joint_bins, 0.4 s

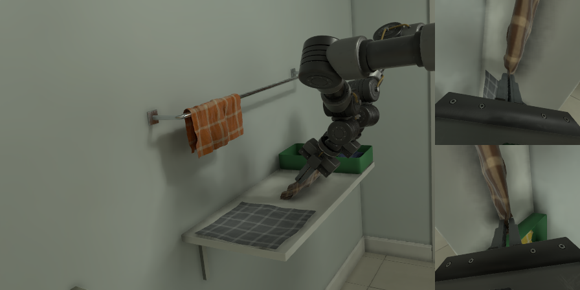R joints 90 17 -124 100 -47 -48 77, 621 -149 891, 68 0 -73, 73 1 68, 8. L joints 90 1 -124 91 -56 -44 90, 619 48 891, 68 0 -73, -73 0 -68, 2. Torso joints 784. Base. Camera 41 1253 1339, 57 -79 -23, -82 -56 -12

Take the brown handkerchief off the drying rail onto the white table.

109 132 132 140 128 91 128 12 115 122 122 138 113 97 153 13 128 128 128 128
